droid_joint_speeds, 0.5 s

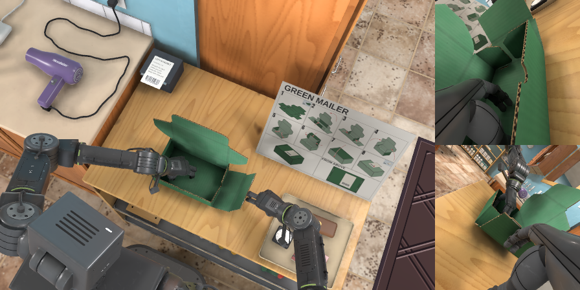R joints 22 64 -45 93 120 -49 -89, 437 -261 853, 14 25 -96, 18 95 27, 62, tips 13 2 105, 20 77 106, 5 76 105, -8 34 56, -17 33 50. L joints 47 33 -86 100 35 -43 25, 436 11 795, 1 0 -100, -60 80 0, 47, tips 13 -10 104, 20 -69 105, 5 -69 105, -8 -34 55, -18 -33 50. Torso joints 774. Base. Camera 86 -252 2230, 33 13 -94, 41 -91 2

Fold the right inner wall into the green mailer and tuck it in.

[0.11, -0.13, -0.06, 0.30, -0.22, 0.17, 0.42, 0.23, 0.000, 0.000, 0.000, 0.000, 0.000, 0.000, 0.000, 0.000, 0.000, 0.000, 0.000, 0.000, 0.000, 0.000, 0.000, 0.00, 0.00, 0.00, 0.00, 0.00, 0.00, 0.00, 0.40, 0.000, 0.000, 0.000, 0.000, 0.000, 0.002, 0.000, 0.000, 0.000, 0.000, 0.000, 0.000, 0.000, 0.000, 0.000, 0.000, 0.000, 0.000, 0.000]
